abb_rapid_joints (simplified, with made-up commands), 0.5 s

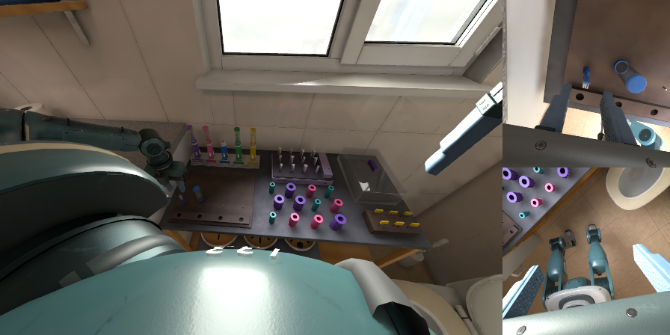R joints 133 39 -95 113 -51 98 -105, 328 -129 468, 0 0 -100, 0 -100 0, 110. L joints 45 102 -80 120 80 -56 49, 260 465 111, 1 0 -100, 47 -88 0, 36. Torso joints 445. Base. Head 32 47. Camera 97 42 605, 58 36 -73, 53 -85 0
T_ROB_R: MoveAbsJ [133.0,39.4,-94.9,112.9,-50.6,97.7,-105.1], v10, fine, tool0;
T_ROB_R: g_MoveTo 110.0;
T_ROB_L: MoveAbsJ [45.3,102.2,-79.6,119.7,79.9,-56.4,49.4], v10, fine, tool0;
T_ROB_L: g_MoveTo 36.4;
Set_torso [444.8];
Set_base [0.0,0.0,0.0];
Set_head [31.9,46.8];

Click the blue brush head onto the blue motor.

T_ROB_L: MoveAbsJ [40.6,94.8,-84.0,113.2,73.5,-48.9,52.5], v150, fine, tool0;
T_ROB_L: g_MoveTo 24.1;
Set_base [0.2,0.1,0.0];
